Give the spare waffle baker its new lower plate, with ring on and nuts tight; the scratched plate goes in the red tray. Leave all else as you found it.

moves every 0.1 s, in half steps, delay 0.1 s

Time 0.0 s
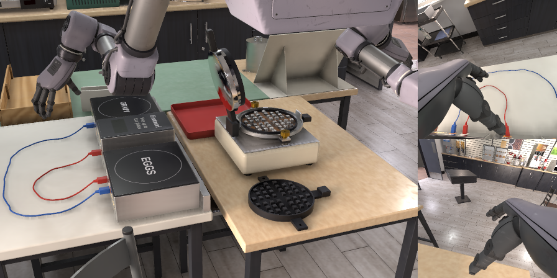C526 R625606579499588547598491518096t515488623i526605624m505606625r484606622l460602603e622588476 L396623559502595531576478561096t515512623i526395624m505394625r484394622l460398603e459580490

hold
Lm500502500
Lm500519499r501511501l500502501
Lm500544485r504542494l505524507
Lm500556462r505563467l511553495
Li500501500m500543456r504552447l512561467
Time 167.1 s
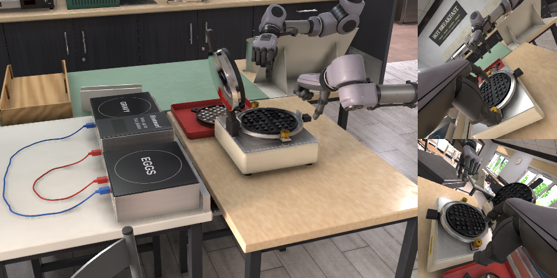C526 R551629639492594467473466410047t515504624i524588626m505544574r489540566l473538559e630599711 L574629567480594528543534416047t515495624i524411626m505457574r489460566l473462559e670603542

R520478522484486507500 L532476492518456504500i500499500
R515484515489490506500 L524484495512466502500
R508490510493494503500 L513490497508478502500
hold
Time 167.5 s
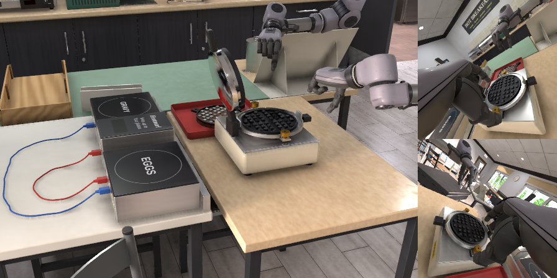C526 R555625642491590458482457411048t515503624i524589626m505544574r489540566l473538559e632597715 L579625566471591531562542434048t515496624i524410626m505457574r489460566l473462559e684601540

hold
hold
hold
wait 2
L500502502
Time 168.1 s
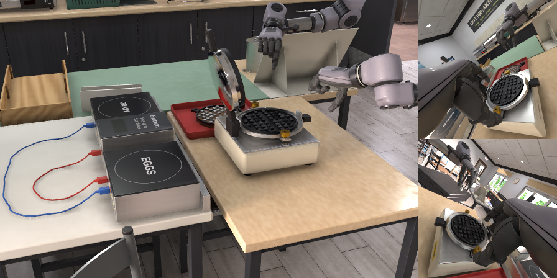C526 R555624643492590457483456412048t515503624i524589626m505544574r489540566l473538559e632597716 L580624566469590531564544437048t515497624i524410626m505457574r489460566l473462559e686600540

hold
R502500500
hold
hold
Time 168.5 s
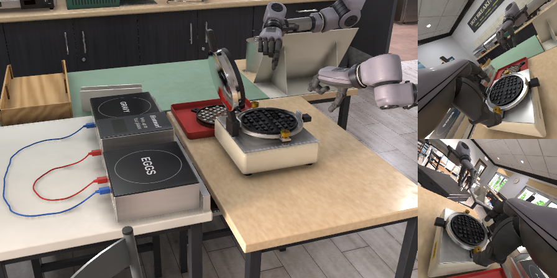C526 R556624643492590457483456412048t515503624i524589626m505544574r489540566l473538559e632597716 L580625566469590531564544437048t515497624i524410626m505457574r489460566l473462559e686601540

hold
hold
hold
hold
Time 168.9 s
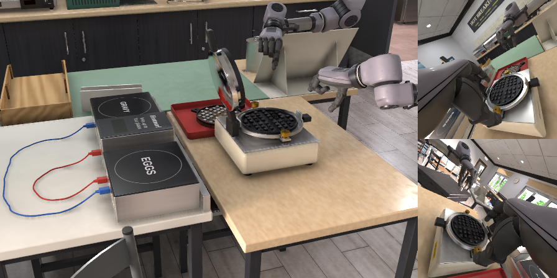C526 R556624643492590457483456412048t515503624i524589626m505544574r489540566l473538559e632597716 L580625566469590531564544437048t515497624i524410626m505457574r489460566l473462559e686601540

hold
hold
hold
hold
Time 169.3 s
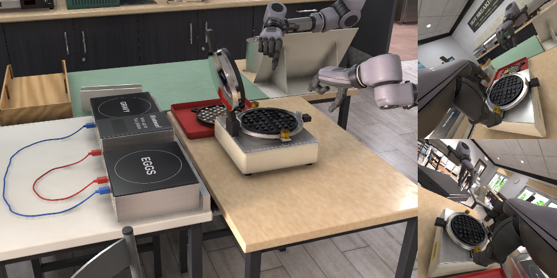C526 R556624643492590457483456412048t515503624i524589626m505544574r489540566l473538559e632597716 L580625566469590531564544437048t515497624i524410626m505457574r489460566l473462559e686601540

done
